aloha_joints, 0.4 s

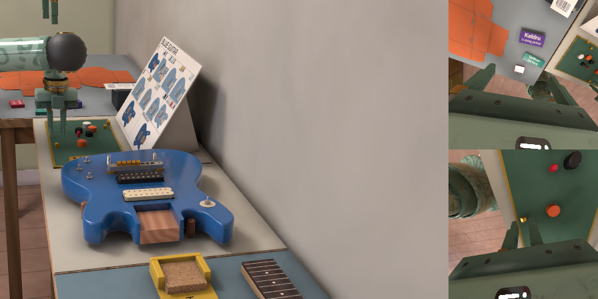R joints 114 40 -109 129 -117 91 -22, 392 -144 49, -1 -1 -100, 99 -12 -1, 21. L joints 146 53 -112 94 162 -129 85, 490 320 292, 0 0 -100, 0 -100 0, 110. Torso joints 237. Base. Camera -8 -1820 627, 46 82 -34, 88 -47 7
[2.550, 0.923, -1.947, 1.639, 2.836, -2.246, 1.487, 1.00, 1.983, 0.692, -1.900, 2.243, -2.041, 1.584, -0.390, 0.19, 0.237, 0.000, 0.000, 0.000]

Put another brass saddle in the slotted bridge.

[2.551, 0.924, -1.947, 1.638, 2.836, -2.246, 1.487, 1.00, 1.965, 0.683, -1.914, 2.241, -2.062, 1.560, -0.396, 0.19, 0.237, 0.000, 0.000, 0.000]
